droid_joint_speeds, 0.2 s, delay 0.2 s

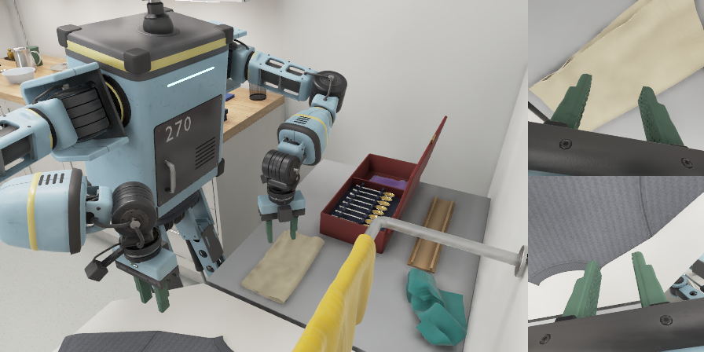R joints 115 85 -121 134 79 -78 -40, 283 -373 173, 0 0 -100, -100 0 0, 34. L joints 88 13 -106 102 75 -76 45, 347 5 86, -1 1 -100, 73 68 0, 51. Torso joints 510. Base. Camera 747 -718 750, -45 73 -50, 86 51 -2

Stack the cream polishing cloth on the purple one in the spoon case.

[0.00, 0.00, 0.00, 0.00, 0.00, 0.00, 0.00, 0.69, -0.08, -0.23, 0.08, -0.26, -0.01, -0.07, 0.51, 0.53, 0.000, 0.000, 0.000, 0.00]
